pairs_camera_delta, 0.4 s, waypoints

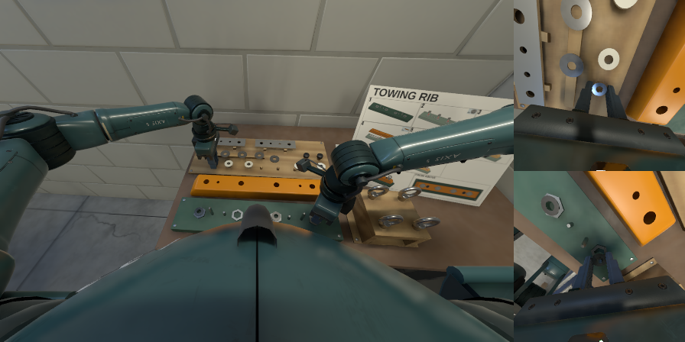R 164 115 455, 0 62 79, 54 -66 52, 24. L -154 -32 617, 1 62 78, -6 78 -62, 25. Base. Head 0 52. Camera 1333, 0 -62 -79

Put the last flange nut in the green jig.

R: position x=+0 y=+7 z=+9 rotation rx=+0.0 ry=-0.1 rz=+0.0 grip=-9 | L: position x=+0 y=+0 z=+0 rotation rx=+0.1 ry=+0.1 rz=+0.0 grip=-9 | base forward=+0 left=+0 turn_left=+0.0 | head pan=+0.1 tilt=+0.0
